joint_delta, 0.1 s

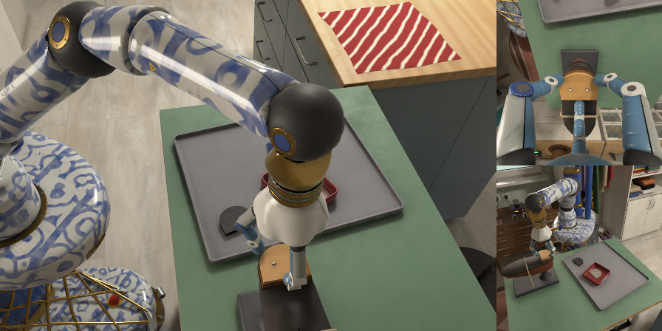R joints 149 -47 120 59 39 93 -21, 598 53 189, 0 -1 -100, 100 7 0, 54, tips 0 -35 146, 30 17 147, -30 17 147. Torso joints 497. Camera 667 -251 741, -25 60 -76, 92 40 2

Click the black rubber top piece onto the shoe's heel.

R499503500498500505499501t500498500i502501500m497501500
